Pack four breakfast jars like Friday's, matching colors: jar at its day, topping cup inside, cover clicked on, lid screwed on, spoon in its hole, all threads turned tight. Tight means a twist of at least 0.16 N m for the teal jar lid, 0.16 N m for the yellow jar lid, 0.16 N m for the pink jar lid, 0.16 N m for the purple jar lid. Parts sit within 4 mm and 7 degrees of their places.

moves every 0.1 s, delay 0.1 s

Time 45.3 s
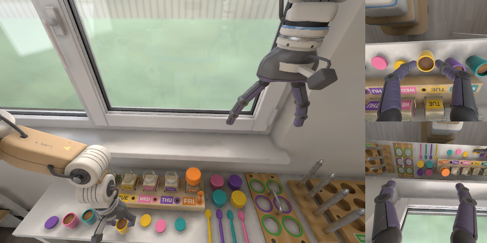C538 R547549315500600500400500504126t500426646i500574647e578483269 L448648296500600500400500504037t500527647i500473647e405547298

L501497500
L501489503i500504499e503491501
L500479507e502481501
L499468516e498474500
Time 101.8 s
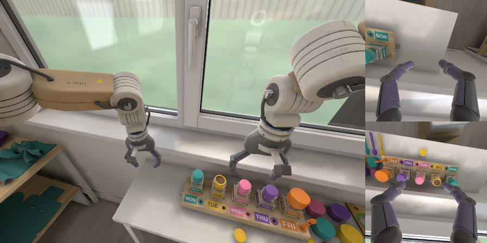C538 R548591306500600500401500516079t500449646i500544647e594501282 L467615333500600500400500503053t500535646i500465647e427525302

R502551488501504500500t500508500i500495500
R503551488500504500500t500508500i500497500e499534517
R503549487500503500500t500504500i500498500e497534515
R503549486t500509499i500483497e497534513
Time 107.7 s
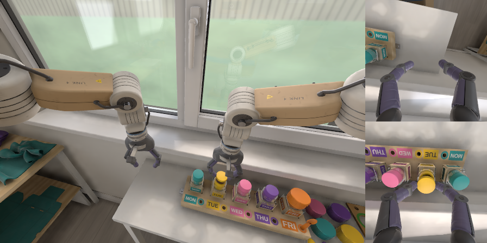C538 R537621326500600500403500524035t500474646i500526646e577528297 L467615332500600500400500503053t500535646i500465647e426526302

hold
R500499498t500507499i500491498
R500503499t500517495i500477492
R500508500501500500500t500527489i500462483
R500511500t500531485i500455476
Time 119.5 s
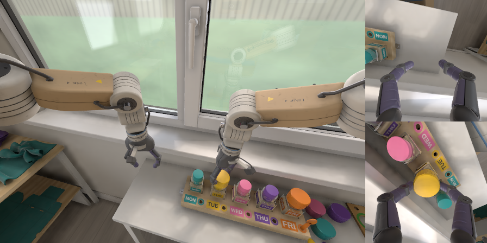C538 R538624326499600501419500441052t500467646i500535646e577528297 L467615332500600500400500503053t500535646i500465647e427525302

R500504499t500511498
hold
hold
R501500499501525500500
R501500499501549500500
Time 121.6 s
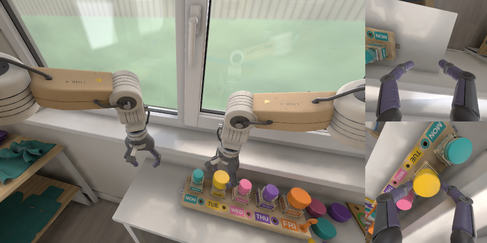C538 R538625326501600501454500589057t500464646i500537646e578534298 L467614332500600500400500503053t500535646i500465647e427525302

R500498498500442500500e494487499
R499498498499438500500
R500499498499437500500t500499500
R500499499499437500500
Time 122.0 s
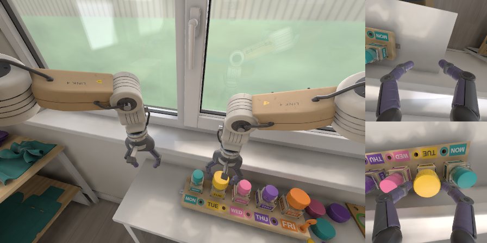C538 R538626326501600501404500528060t500462646i500538646e576530297 L467615332500600500400500503053t500535646i500465647e427525302

R500498499499436500500e491488498
R500498499499442500500e493493499
R501498499500462500500
R500499498500485500500
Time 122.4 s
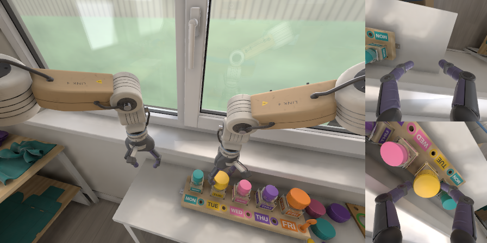C538 R538626326500600500415500447060t500462646i500538646e574526297 L467615332500600500400500503053t500535646i500465647e427526302

R500499499500497500500
hold
hold
Rt500505500i500495500
R501499498500499500500
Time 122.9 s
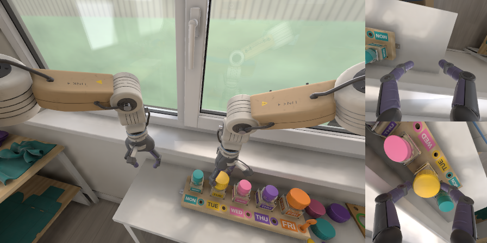C538 R538626326500600500419500442060t500462646i500538646e574526297 L467615332500600500400500503053t500535646i500465647e427526302

Rt500505500i500495500
R500499499500499500500t500501500i500498500
R500499499t500505499i500491499
R500499498501506500500t500510498i500484497
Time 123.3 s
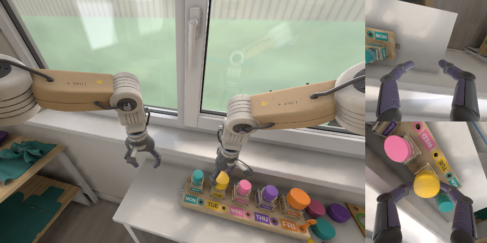C538 R538626326500600500419500441055t500465646i500537647e574526297 L467615332500600500400500503053t500535646i500465647e427526302

R500500498501526500500t500512498i500482497
R501500499500547500500t500512498i500482497
R501500499500558501500
R501500499500561500500
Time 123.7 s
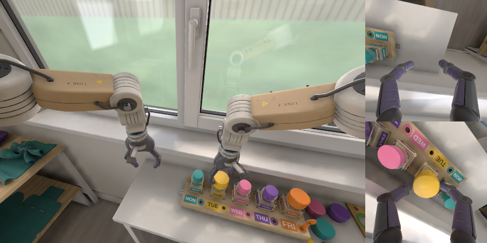C538 R538626326500600500405500470052t500466646i500535646e575528297 L467615332500600500400500503053t500535646i500465647e427526302

R500500499500561500500i500482496
R501500499500563500500e502514501
R501500499501562500500e500507500
R501500499501557500500e499503500
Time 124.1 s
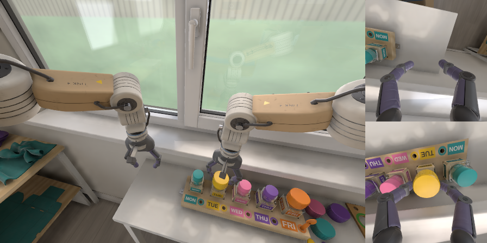C538 R538626326500600500416500554052t500466646i500535646e578534298 L467615333500600500400500503054t500535646i500465647e427526302

R501500499500538500500
R501500499500516500500
hold
hold
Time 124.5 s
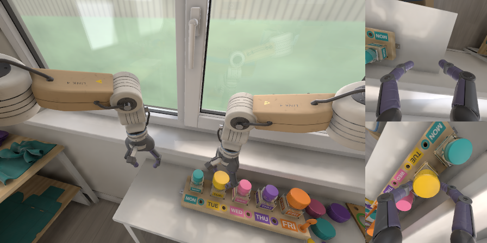C538 R538626326500600500456500590052t500466646i500535646e578535298 L467615333500600500400500503053t500535646i500465647e427526302

R501500499500498500500t500509498i500487498
Rt500503500i500495500
R501499499500500500500t500499500i500501500
R501499499500498500500t500497500i500503500
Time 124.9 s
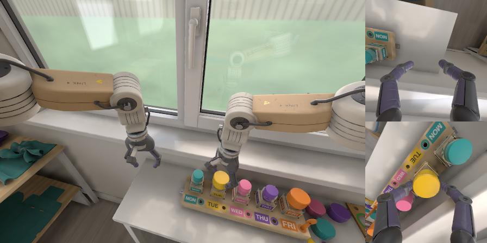C538 R538626326500600500455500589053t500465646i500535646e578535298 L467615333500600500400500503053t500535646i500465647e427525302

R501499499500479500500t500497500i500503500
R500498498500457500500
R500498498500442500500
R500498498500438500500t500499500e493488499
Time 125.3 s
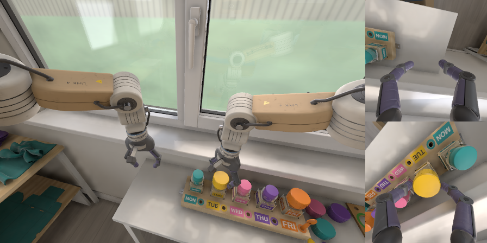C538 R538626326500600500432500573059t500462646i500538647e577533298 L467615332500600500400500503053t500535646i500465647e427525302

R500498499500436500500t500499500
R500498499500437500500e492486498
R500499498500437501500
R501498499500440500500
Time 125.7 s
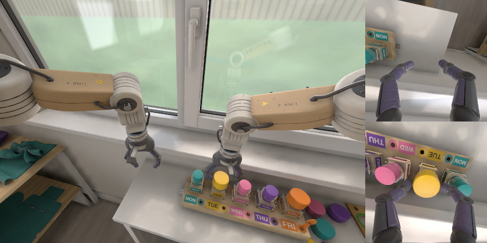C538 R538626326500600500400500495060t500461646i500538647e575528297 L467615332500600500400500503053t500535646i500465647e427526302

R501498499500461500500e497499500
R500499499500484500500
hold
hold
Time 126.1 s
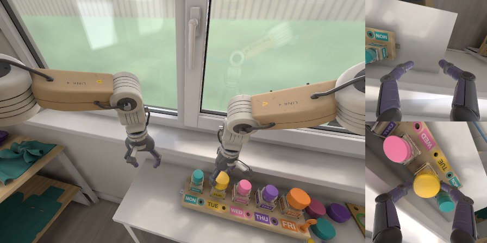C538 R538626326500600500419500442061t500461646i500538647e574526297 L467615332500600500400500503053t500535646i500465647e427526302

R500499498500500500500t500505500i500495500
R500498498500499500500
R500498498500498500500t500505500i500495500
Rt500502500i500498500
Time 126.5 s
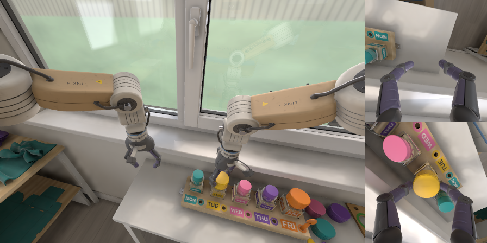C538 R538626326500600500419500441055t500465646i500536647e574526297 L467615332500600500400500503053t500535646i500465647e427526302

R500499499500501500500t500506499i500491499
R500499499500506500500t500510498i500485497
R500499498500526500500t500512497i500483496
R500500499501547500500t500513497i500482496
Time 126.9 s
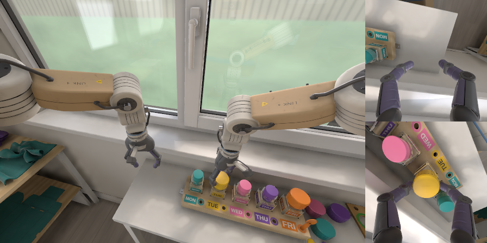C538 R538626326500600500416500446052t500466646i500535647e574526297 L467615332500600500400500503053t500535646i500465647e427526302

R500500499501559500500
R501500499500561500500
R500500499500561500500e503513502
R500500499500561500500
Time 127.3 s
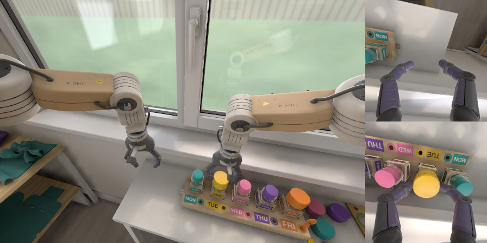C538 R538626326500600500403500524052t500466646i500534646e577532298 L467615333500600500400500503053t500535646i500465647e427526302

R500499499500561500500e500507501
R501500499500558500500e498504500
R501500499500538500500
R501499498500515500500
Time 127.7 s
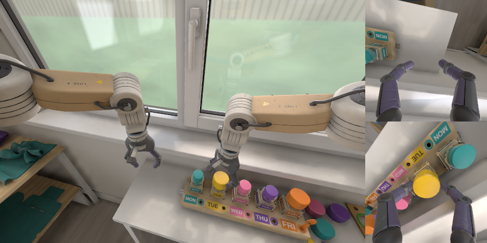C538 R537627326500600500451500587052t500466646i500534646e577535298 L467615333500600500400500503053t500535646i500465647e427526302

R501499499
hold
hold
R501499499501499500500t500509499i500487498
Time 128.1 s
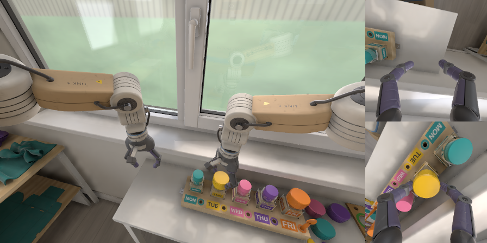C538 R538627326500600500456500590052t500466646i500534646e578535298 L467615333500600500400500503053t500535646i500465647e427526302

Rt500503500i500495500
R501499498500500500500t500499500i500501500
R500499498500498500500t500497500i500503500
R500499499500479500500t500497500i500503500
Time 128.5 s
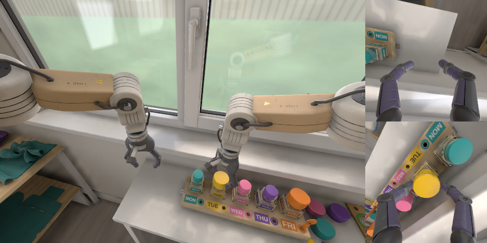C538 R538627326500600500456500590055t500465646i500536647e578535298 L467615333500600500400500503053t500535646i500465647e427526302

R500498499500457500500
R500498498500444500500t500498500
R500498498500439500500e493488499
R500498499500437500500
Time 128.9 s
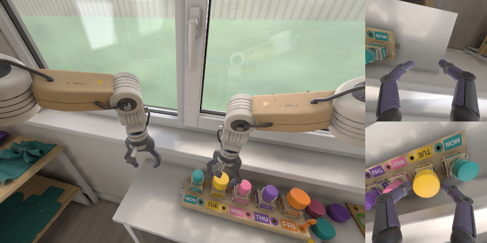C538 R538627326500600500413500549060t500462646i500538647e577532298 L467615332500600500400500503053t500535646i500465647e427526302

R500498499500437500500
R500499498500437500500
R501499498500440500500
R501499499500461500500
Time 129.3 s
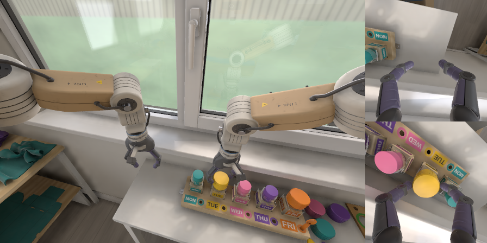C538 R538627326500600500407500463060t500461646i500538647e575528297 L467615332500600500400500503053t500535646i500465647e427526302

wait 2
R500498498500500500500
hold
Rt500505500i500495500
R500499499
